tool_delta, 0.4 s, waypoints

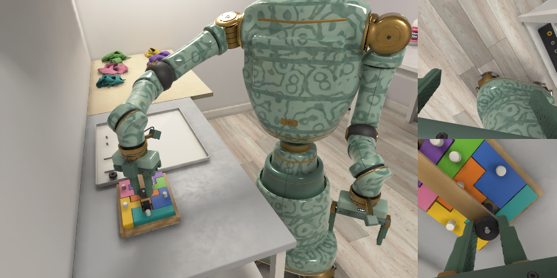R -213 510 617, -1 100 0, 96 1 -28, 27. L 356 664 572, 0 100 0, -89 0 45, 110. Base. Camera 1373, -4 51 86, 100 7 0

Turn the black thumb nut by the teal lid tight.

R499500501500500403510 L500500500 B500500500
